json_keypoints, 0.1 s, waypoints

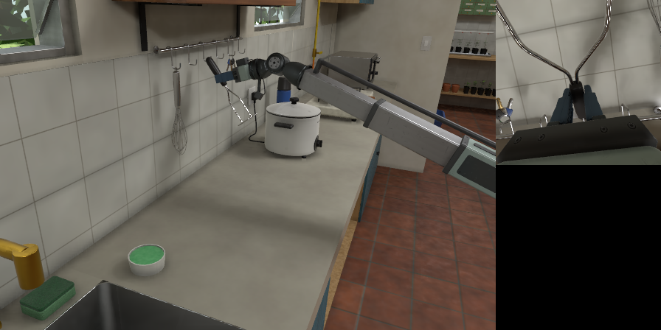R 724 -879 381, 68 -67 -29, 70 72 -1, 24. Camera 1168 438 627, -36 -85 -38, -93 38 3
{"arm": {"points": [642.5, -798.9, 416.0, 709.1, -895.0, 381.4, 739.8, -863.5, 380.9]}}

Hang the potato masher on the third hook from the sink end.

{"arm": {"points": [652.1, -800.2, 387.8, 726.4, -893.9, 374.2, 741.0, -880.1, 373.8]}}
